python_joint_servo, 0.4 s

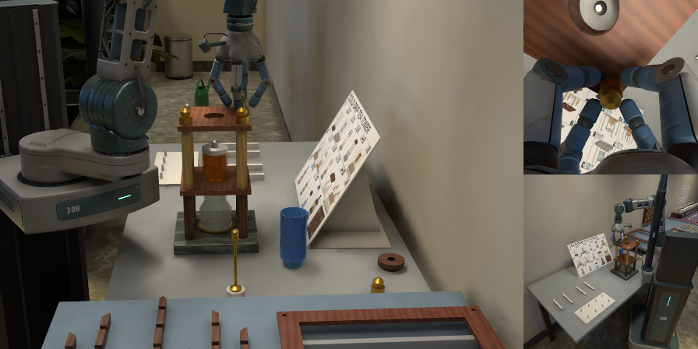R joints -29 -73 6 102 -1 72 -34, 126 421 1037, 0 0 -100, -73 68 0, 38, tips 0 -28 158, 28 0 157, 0 29 158, -29 0 158. Torso joints 583. Base. Camera 1445 -501 1459, -75 56 -35, 60 80 0
arm.servo_j([-0.510, -1.282, 0.107, 1.772, -0.014, 1.260, -0.586])
arm.gripper.move(0.038)
arm.move_thumb(0.000, -0.028, 0.158)
arm.move_index(0.028, 0.000, 0.157)
arm.move_middle(0.000, 0.029, 0.158)
arm.move_ring(-0.029, 0.000, 0.158)
torso.move(0.583)
base.move(0.000, 0.000, 0.000)

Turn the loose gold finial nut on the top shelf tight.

arm.servo_j([-0.484, -1.322, 0.124, 1.750, 0.008, 1.267, -1.472])
arm.move_ring(-0.028, 0.000, 0.158)
